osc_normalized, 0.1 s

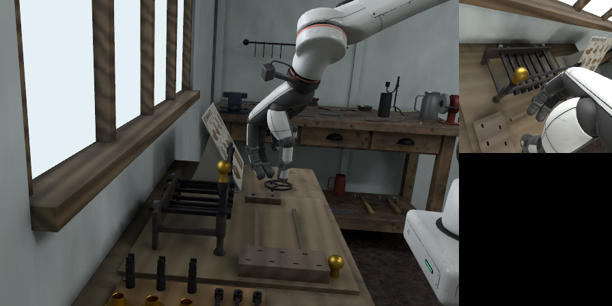R 509 53 226, -14 8 -99, 66 -74 -15, 35, tips 21 38 177, 33 95 178, 8 95 178, -14 57 94, -30 55 84. Base. Camera 476 891 481, 15 -96 -26, -98 -16 5

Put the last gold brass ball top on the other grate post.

[-0.080, 0.011, -0.061, 0.010, 0.041, -0.103, 0.48, 0.000, 0.000, 0.000, 0.000, 0.000, 0.000, 0.000, 0.000, 0.000, 0.000, 0.000, 0.000, 0.000, 0.000, 0.000, 0.000, 0.000, 0.000]
